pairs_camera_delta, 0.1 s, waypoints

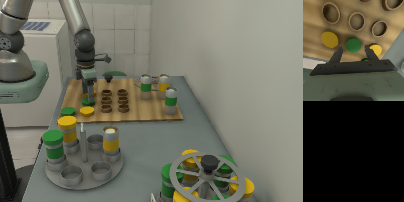R -260 -27 1119, -5 88 46, 47 43 -77, 70. Base. Camera 1414, 5 -88 -47

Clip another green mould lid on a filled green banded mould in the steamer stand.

position x=-1 y=+13 z=+7 rotation rx=+0.1 ry=+0.2 rz=+0.1 | base forward=+0 left=-1 turn_left=+0.0
